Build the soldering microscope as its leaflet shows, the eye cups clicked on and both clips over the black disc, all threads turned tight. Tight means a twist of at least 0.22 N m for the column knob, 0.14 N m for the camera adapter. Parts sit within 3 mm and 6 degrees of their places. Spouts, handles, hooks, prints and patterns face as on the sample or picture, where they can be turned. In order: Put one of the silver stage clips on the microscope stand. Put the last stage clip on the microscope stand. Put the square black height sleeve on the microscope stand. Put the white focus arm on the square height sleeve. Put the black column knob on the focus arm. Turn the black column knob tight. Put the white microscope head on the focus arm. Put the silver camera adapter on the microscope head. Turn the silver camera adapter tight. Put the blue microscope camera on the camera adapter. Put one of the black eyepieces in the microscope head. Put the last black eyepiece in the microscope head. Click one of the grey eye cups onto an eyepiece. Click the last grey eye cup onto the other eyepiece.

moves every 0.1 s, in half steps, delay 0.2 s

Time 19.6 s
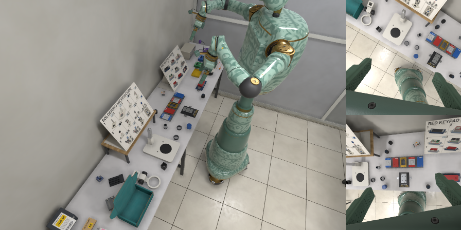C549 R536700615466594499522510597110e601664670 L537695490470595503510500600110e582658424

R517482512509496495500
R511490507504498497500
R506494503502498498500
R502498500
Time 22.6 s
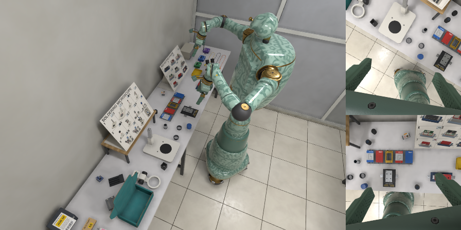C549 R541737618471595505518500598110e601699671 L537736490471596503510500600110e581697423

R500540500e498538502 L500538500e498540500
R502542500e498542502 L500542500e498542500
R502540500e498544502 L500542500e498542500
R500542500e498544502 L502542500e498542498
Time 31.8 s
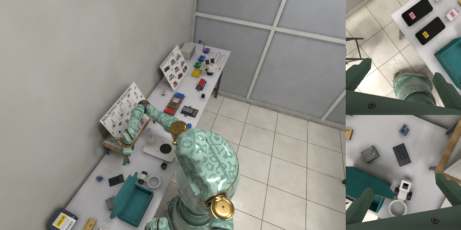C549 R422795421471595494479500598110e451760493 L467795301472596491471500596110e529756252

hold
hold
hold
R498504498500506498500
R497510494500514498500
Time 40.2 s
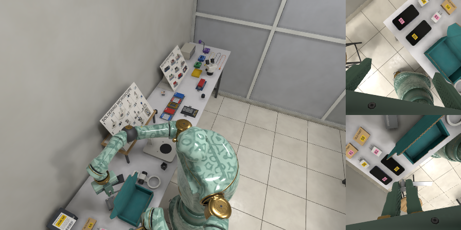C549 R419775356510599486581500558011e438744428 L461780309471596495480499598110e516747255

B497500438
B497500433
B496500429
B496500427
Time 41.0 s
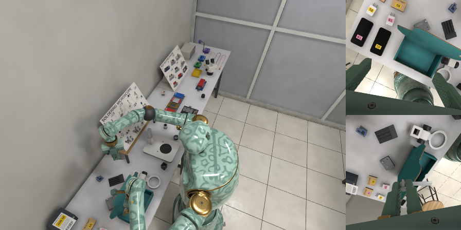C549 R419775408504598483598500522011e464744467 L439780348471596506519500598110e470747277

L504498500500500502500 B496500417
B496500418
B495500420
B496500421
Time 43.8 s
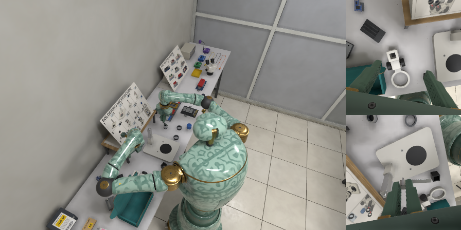C549 R481802495490599486581500442000e558763503 L436797426486598513568500573070e418755353

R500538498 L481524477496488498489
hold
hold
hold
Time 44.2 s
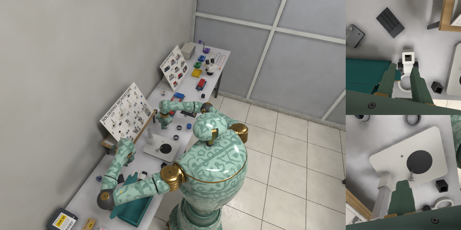C549 R481821494490599486581500442000e559774501 L426808416490599506553500585026e420758341

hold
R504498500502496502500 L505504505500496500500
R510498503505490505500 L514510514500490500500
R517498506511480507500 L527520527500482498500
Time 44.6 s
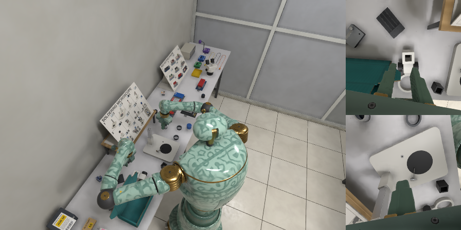C549 R481820494490599486581500442000e559774501 L427808416490599506553500585026e420758342

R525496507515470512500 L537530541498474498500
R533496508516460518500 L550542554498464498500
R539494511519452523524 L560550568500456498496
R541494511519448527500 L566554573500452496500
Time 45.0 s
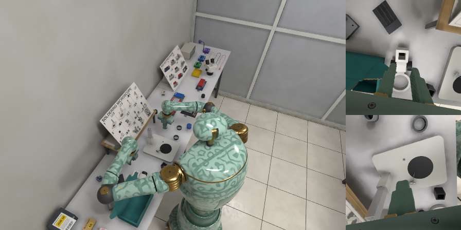C549 R485820495486599492589509455000e564776503 L432813422491599504541500591026e418760350

R539492509515448528500 L566552571500452496500
R541492507512448530500 L566554573500452496500
R542492505510448531500 L566554573500452496500
R540492503506446531500 L566554573502452496500
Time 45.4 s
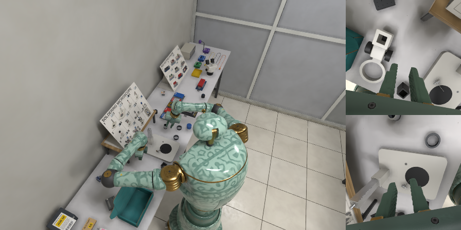C549 R493819498468595496595531493024e580783506 L445825438492600500507500600022e417766373

R540490503504446533500 L566554573502452496500
R540490501500448534500 L565554575503452494500
R544490499498448534500e561528477 L565554575505452495500
R544488499494446533500e547524478 L562552570504454497500
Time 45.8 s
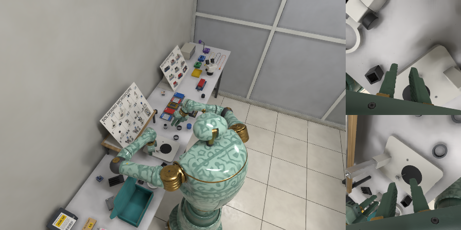C549 R502817499450585484579553531024e599791504 L460837454496600498471501596022e424773395

R544490499490446531500 L556546565504458499500
R543490497488450529500 L546540554504466499500
R543490497487452525500 L535530543504474497500
R535490496487460521500 L519516523502484498500
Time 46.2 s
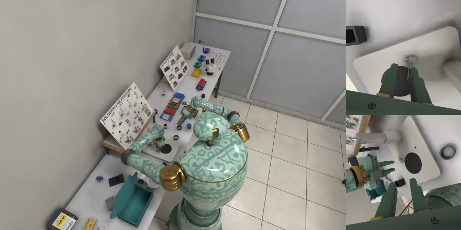C549 R512814499441569459546571553024e610796500 L473849469499600499440500580022e435780411

R527492497490470517500
R514496498495484509500
R504498499498494502500
hold
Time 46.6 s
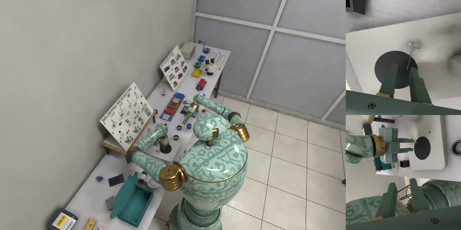C549 R520813499446555436516581556024e611797499 L478853475500600499430500572022e441783416

hold
L496508503
L493518505
L491526505502498498500
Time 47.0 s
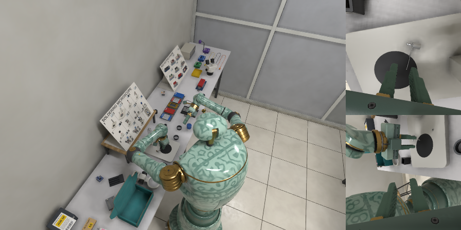C549 R520812499447554434514582555024e610797499 L478853475500600500430500572022e441783416

L491528505
R500498498 L494524503500498500500
L500520500
hold
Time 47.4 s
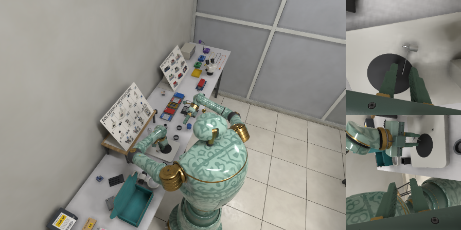C549 R520812499447554434514582555024e610797499 L476858477501600501430500571022e442786415

hold
hold
L502500498500500500478
hold
hold
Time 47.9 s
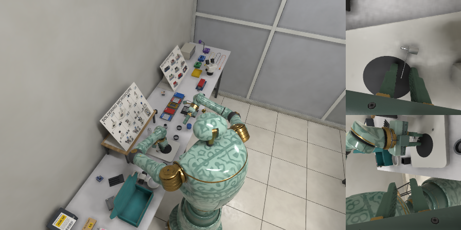C549 R520812499447554434514582555024e610796499 L476861477500600500429500571022e443788415

L500500500
hold
hold
L500484500
L500468500
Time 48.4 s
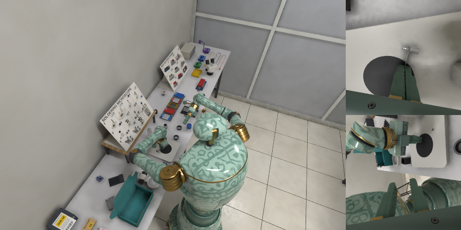C549 R520812499447554434514582555024e610796499 L476861477500600500429500571000e443788415

L504450500502504502500
L510440499504508502500
L522448503507516507500
L537460507513526510500
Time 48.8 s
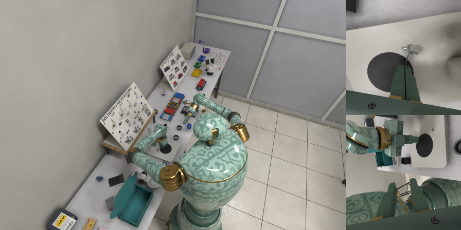C549 R520812499447554434514582555024e610796499 L477855477500600501430499572000e441784416

L557460511519538512500
L569454515523546513500
L577450516527550511500
L581448516529552510500
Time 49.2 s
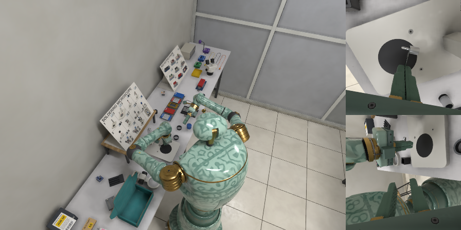C549 R520812499447554434514582555024e610796499 L485844479494599511446487583000e441779418

L587446515532554506500
L585448515530554504500
L583450514530552502500
L579454514529546497500
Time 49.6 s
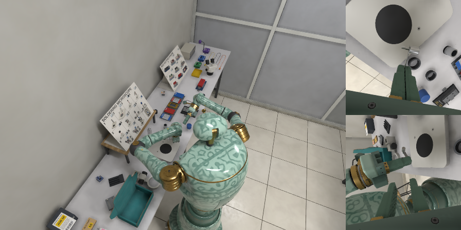C549 R520812499447554434514582555024e610796499 L502833482495594535483465592000e445777423

L565462510523538495500
L550468506517530496500
L528482501510518497500
hold
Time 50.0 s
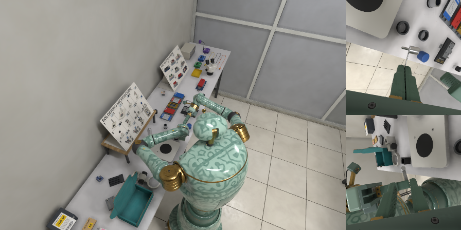C549 R520812499447554434514582555024e610796499 L519823486511585552515447583000e448778425

hold
hold
R497504492
R492510483502502500500
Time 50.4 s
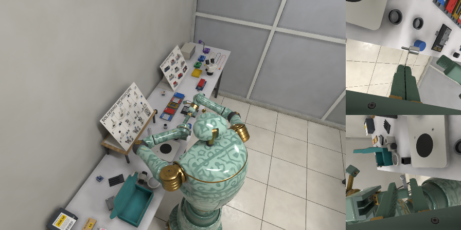C549 R520812499447554434514582555024e610796499 L523821486516582555521443579000e449778425

R485516472 L500498500
R482522466504502500500
R480522465
R482520470
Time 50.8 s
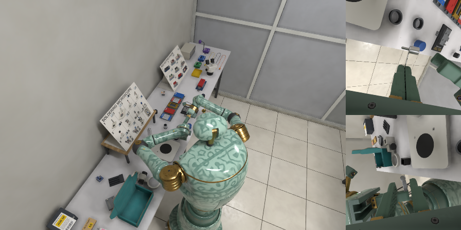C549 R518815495447554435515582556024e610799498 L523821486516582555521443580000e449778425

R485516478
R488512484500500502500
R495506491
hold
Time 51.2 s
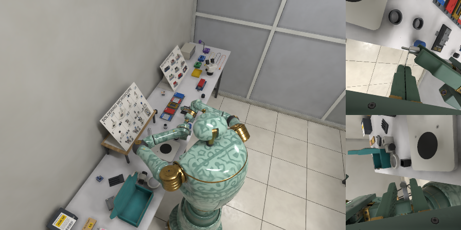C549 R514819489446555436515581557024e609803495 L523821486516582555521443580000e449778425

hold
R500500498500500500476
hold
hold
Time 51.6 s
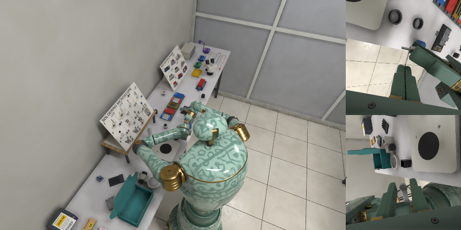C549 R514820488446554436514581557024e608804495 L523821486516582555521443580000e449778425

R500498500
hold
hold
L500500498500500500522
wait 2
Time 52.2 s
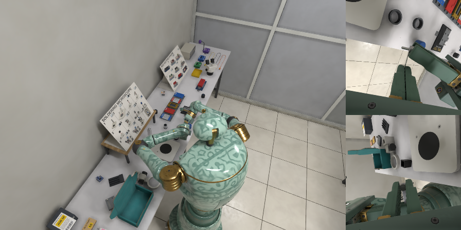C549 R514820488446554436514581557011e608804495 L523821486516582555521443579000e449778425

hold
L500496498
L499486490
L494474481
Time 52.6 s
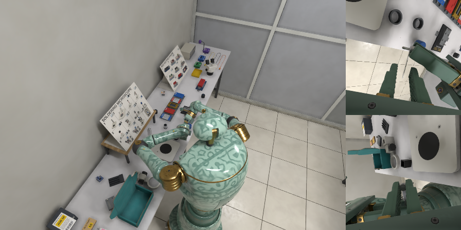C549 R514820488446554436514581557011e608804495 L523821486516582555521443580022e449778425

L483466472498500500500
L472468466
L456482464496502501500
R498502500502500498500 L438498464492502501504
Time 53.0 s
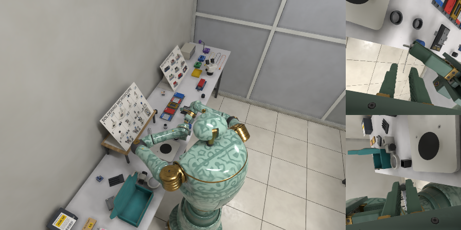C549 R514820488446554436514581557011e608804495 L521816482516582554520443580022e446775424

R492508499506504497500 L421506458490502501500
R484516500510508497500 L405510450488502501500
R469530502521514493500 L398510445486502500500
R453544506532522488500 L394512445486502500500
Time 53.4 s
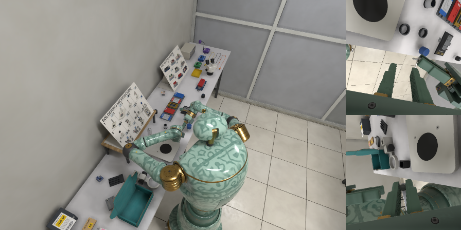C549 R513821488446556438516580558011e608804495 L508814474516585550522447582026e435772414

R440558509543530481500 L394512445488502501500
R432568510549536476500 L394510445488502501500
R430570512550538472500 L394510445486500500500
R430568512548536470500 L394512447486500500500
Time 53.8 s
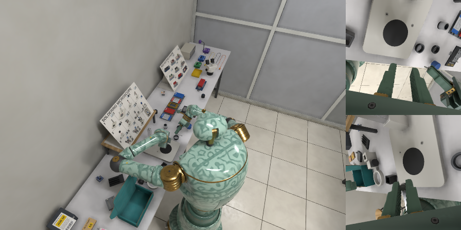C549 R503831489445573460533563571011e602807493 L485817462517589542523455586026e422769391

R436566512544536467500e392514475 L396512447486502500500
R442560511540534467500e387510466 L398512443488502501500
R453546508534528472500 L403518440488502501500
R463534506525522477500 L407524434486502500500
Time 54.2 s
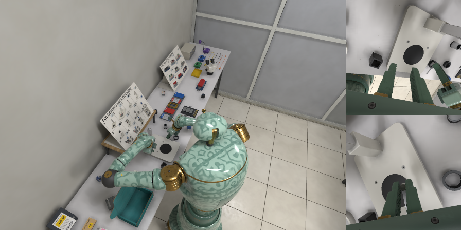C549 R488847492459591503563525574011e582810490 L461819450518593533524464590026e417766368

R482520502514514486500 L414530427486502502500
L421536422488502502500
L423540418488502501500
L425542418488502501500
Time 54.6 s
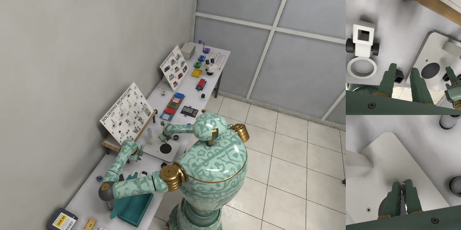C549 R480855493478594526576500565011e565809483 L441824435518595524525472593026e418764351

L425542418488502502500
L425544418486502502500
L426544416486502500500
L426542416488502501500
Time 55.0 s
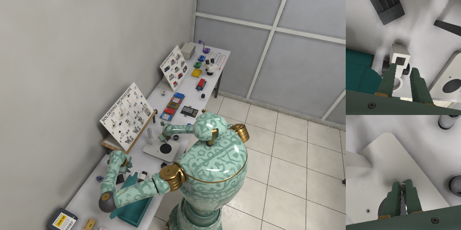C549 R480855493478594526577500564011e565809483 L424834416518597515526481595026e422763339

L425542418488502502500
L425542420488502502500
L429540423488502502500
L434536427490502503500
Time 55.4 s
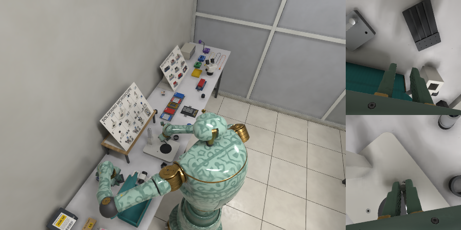C549 R481855493478594526577500564011e565809483 L407843398518598505528490596026e424762333

L445530441492502501500
L459524455492500501500
L477514475
hold
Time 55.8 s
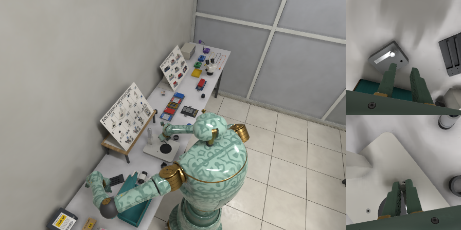C549 R481855493478594526577500564011e565809483 L393851382518598497529498596026e424764334

hold
hold
hold
hold
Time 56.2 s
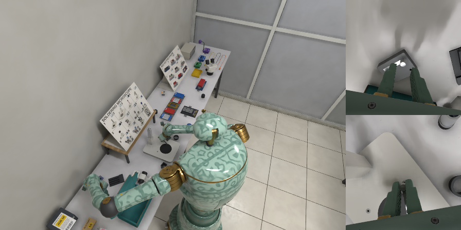C549 R481855493478594526577500564011e565809483 L390853378517598495529500596026e423765335

R500504500500498500500
R498510502500496500500
R498512502
R500510500
R500510498
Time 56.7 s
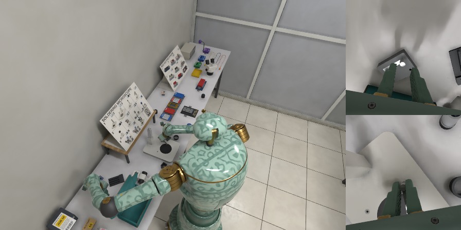C549 R480856493478594525576500565011e564809483 L390853378517598495529500596026e423765335

R500512498
R500512500
R500512500
hold
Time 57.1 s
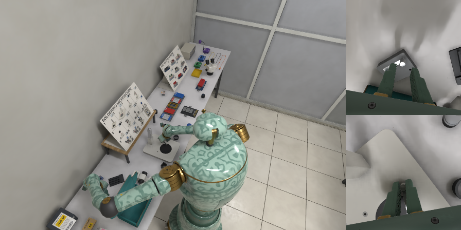C549 R480858493478594526575500566011e564810483 L390853378517598495529500596026e423765335

hold
hold
R500506498
R500510498
R500512500
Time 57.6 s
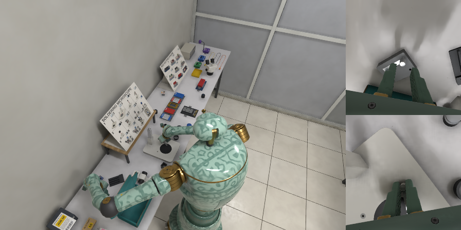C549 R480860493478594526575500566011e565810483 L390853378517598495529500596026e423765335

R500512500
R500510498
hold
hold
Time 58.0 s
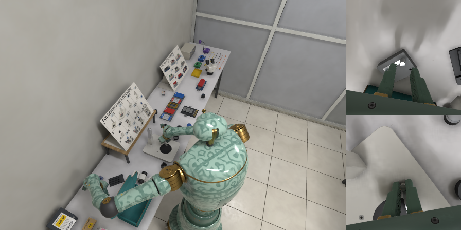C549 R480861493478594526575500566011e565810482 L390853378517598495529500596026e423765335

R500504498 L496506500500498500500
R500500500498500500512 L494512499500494502500
L498520498
R502496500 L504524497500498500500
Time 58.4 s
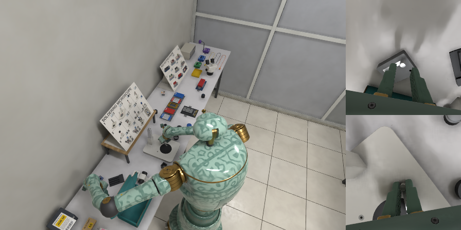C549 R480861493478594526575500566012e565810482 L389854378517598495528500596026e423765335

R504482497 L506526499
R505468493500498500500 L504524499
R507456491502494500500 L504514499
R509448491502488500500 L502504500500500500474
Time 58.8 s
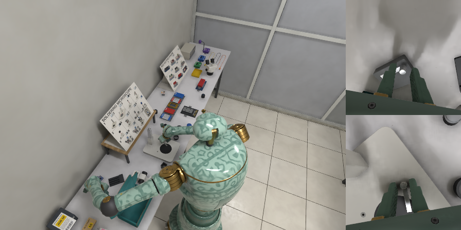C549 R481859492478594525575500566023e565810483 L390860378517598495526500597026e423767336

R513434490500480500500
R516424486500474500500
R516412482500468500500
R517404480500464500500
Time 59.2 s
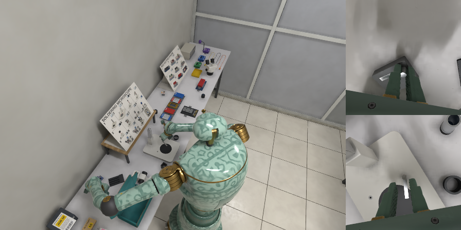C549 R483846490474594523567500574023e567808486 L390861378517598495526500597010e423768337

R516416484502468500500e505468527
R514434488500474500500e502474520
R509464493500486498500e501484512
R502486498
